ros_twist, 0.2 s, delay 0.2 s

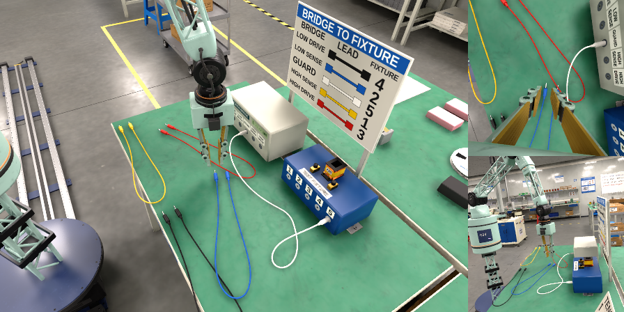R 657 425 85, 0 1 -100, 79 61 1, 28. Base. Camera 1057 -214 841, -32 63 -71, 89 46 1

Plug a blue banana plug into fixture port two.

twist: {linear: {x: 0.021, y: -0.029, z: -0.060}, angular: {x: 0.00, y: 0.00, z: 0.00}}
gripper: {position: 0.028}
cmd_vel: {linear: {x: 0.000, y: 0.000}, angular: {z: 0.00}}
